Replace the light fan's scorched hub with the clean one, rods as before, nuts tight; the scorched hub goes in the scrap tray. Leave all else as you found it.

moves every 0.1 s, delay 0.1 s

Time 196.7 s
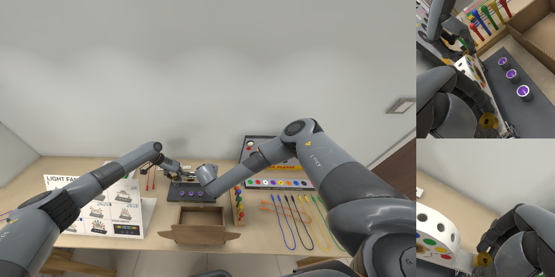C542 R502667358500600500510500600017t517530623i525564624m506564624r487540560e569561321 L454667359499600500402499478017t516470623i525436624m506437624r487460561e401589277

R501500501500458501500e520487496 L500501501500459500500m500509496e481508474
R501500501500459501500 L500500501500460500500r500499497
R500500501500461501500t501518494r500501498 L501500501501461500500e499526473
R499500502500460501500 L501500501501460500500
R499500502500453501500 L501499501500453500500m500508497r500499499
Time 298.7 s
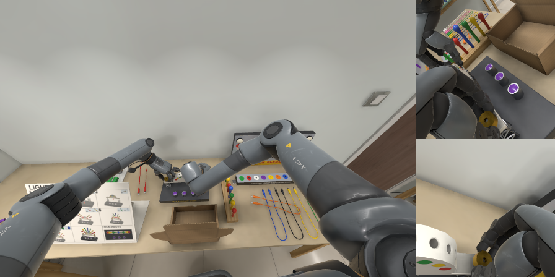C542 R491668360500600500546500589017t518530623i525564624m506563625r486543556e550566321 L442668357500600500401500515017t518469623i525435624m506436624r486458556e409586285

R499498500500500500500
Rt501512496i499494498m500493497 Lt499489497i500506499m500505498
Rt500503499i500499499m500498499 Lt501497499i500501499m500501499
R499498500500499500500t500499500i500501500m500501500 L500500501500499500500t501500500i500499500m500499500
R499498500500498500500t500499500i500501500m500501500 L500500500500498500500t501501500i500498500m500499500
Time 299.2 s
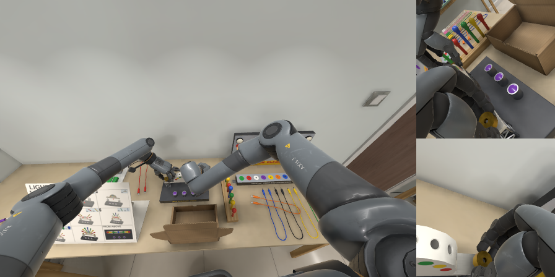C542 R490668360500600500545500589019t517529623i525565624m506564625r486543556e550566321 L442668357500600499401500515019t518470623i525434624m506435624r486458556e409586285

R499498500500491500500t500498500i500502500m500501500e504493501 L500500500500491500500t500501500i500498500m500498500
R500498500500471500500t500498500i500502500m500502500 L500499501500471501500t500502500i500497500m500497500
R500498499500455500500t500493500i501507500m500508499r500499502e526480502 L500498500501455501500t499507500i501493500m500493500r500501503
R502499497499456501500t500492500m500509499r500499505 L500498499501456500500t499508500i501493501r500501505
R502499498499462501500m500506499r500499505e521488500 L501498499501461500500m500495501r500500506
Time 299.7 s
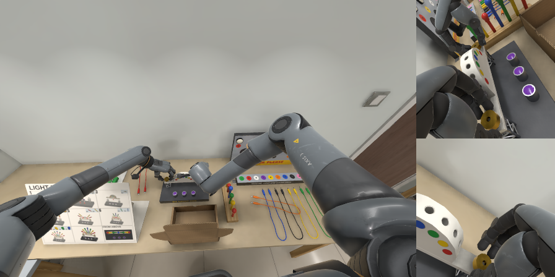C542 R490667361500600500500500600029t517524623i526570624m506569625r486543557e556561322 L442668357499600500405499468029t518475623i526429624m506430624r487458558e399585277

R502500499499464501500t499498500m500502500r500499505 L501499500500464500500i500499500r500501506
R502501501500465501500r500499505 L501500500500465500500i500501500r500501505e488506479
R502501501500466501500r500499504 L501500500501466500500r500501504
R501501499499466500500r500499504 L502500499501466500500
R500500499499462500500 L502499499501462500500
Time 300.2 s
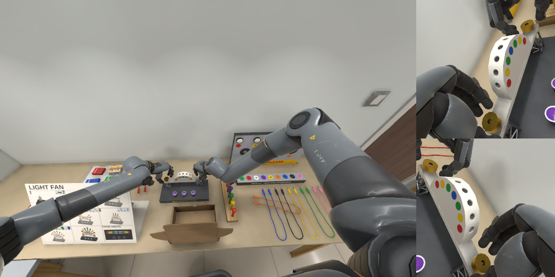C542 R490666360500600500434500575036t517520623i526573624m506573624r487541565e567557321 L443667357500600499449499414037t517480623i526426625m506427625r487459566e390589263

R501501500499453501500 L501500500501453500500
R503502501499446501500 L500501501500445501500
R503503501499442501500 L500501501500441501500
R502503501499441501500 L500501501500440501500
R501504499499442500500 L499503500500441502500
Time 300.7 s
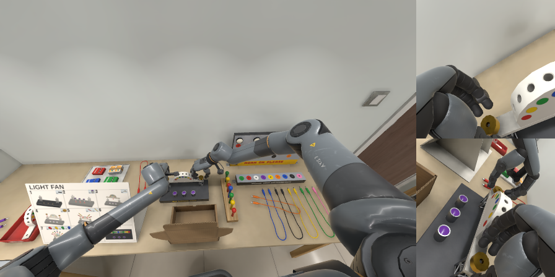C542 R491667361500600501401500485035t517520623i526573624m506570624r487540567e565567320 L443667358501600500544500410037t517480623i526427625m506427625r487459566e406611258

R499504499499448500500m500504501 L499503498499447502500e548515521
R497503499499469500500m500505501 L499502498499469501500
R497501498499490500500m500505501 L499501499499490501500
L500501498499498501500
Rm500507502
